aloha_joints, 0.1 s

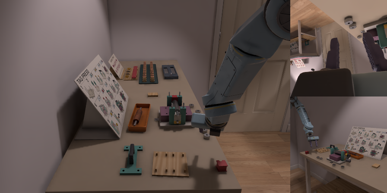R joints -45 43 -36 123 -48 15 -69, 528 42 97, 34 -45 -83, 80 60 0, 39. Torso joints 582. Base. Camera 127 605 529, 76 -51 -41, -57 -82 -3
[-0.790, 0.744, -0.629, 2.141, -0.830, 0.264, -1.212, 0.54, 0.582, 0.000, 0.000, 0.000]

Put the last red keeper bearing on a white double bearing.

[-1.004, 0.860, -0.849, 2.233, -0.854, 0.064, -1.049, 0.54, 0.582, 0.000, 0.000, 0.000]
